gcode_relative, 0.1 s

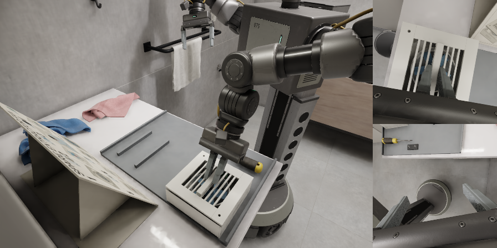R 354 -152 273, 14 41 -90, 71 -68 -20, 110. L 551 362 88, 38 20 -90, 48 -88 1, 14. Base. Camera 758 675 527, -32 -74 -59, -92 39 0

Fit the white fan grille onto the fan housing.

T2 G91 G1 X0.1 Y0.0 Z-2.2 A0.0 B0.0 C0.0 S0.0
